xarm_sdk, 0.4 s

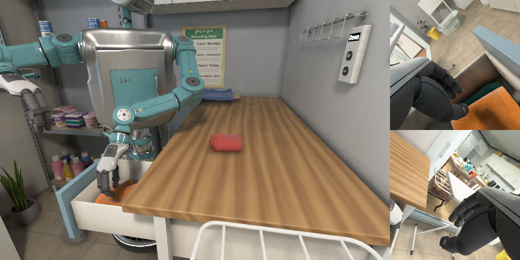R 506 -262 1008, 23 15 -96, 80 54 27, 31, tips 15 24 124, 21 70 125, 4 70 125. L 486 -138 781, 2 -1 -100, -88 47 -2, 21, tips 15 -29 124, 21 -65 125, 4 -65 125. Base. Camera 1058 -77 1163, -87 33 -36, 36 93 -2
right.set_servo_cartesian([505.5, -261.8, 1007.5, 164.1, 0.1, 124.1])
right.set_gripper_position(271)
right.move_thumb(15.4, 23.9, 124.3)
right.move_index(20.9, 69.6, 125.2)
right.move_middle(4.4, 69.5, 125.3)
left.set_servo_cartesian([485.8, -137.9, 781.1, -178.9, -0.1, -118.2])
left.set_gripper_position(190)
left.move_thumb(15.3, -28.6, 124.0)
left.move_index(20.8, -64.9, 125.0)
left.move_middle(4.0, -65.2, 125.0)
base.move(0.0, 0.0, 0.0)

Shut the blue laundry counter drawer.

right.set_gripper_position(269)
right.move_thumb(15.3, 23.9, 124.3)
right.move_index(20.9, 69.5, 125.3)
right.move_middle(4.4, 69.4, 125.3)
left.set_servo_cartesian([474.4, -128.5, 819.9, -179.8, 0.0, -113.9])
left.set_gripper_position(189)
left.move_thumb(15.5, -28.7, 124.0)
left.move_index(20.8, -64.8, 125.0)
left.move_middle(4.0, -65.1, 125.0)
base.move(-0.1, 0.0, 0.0)
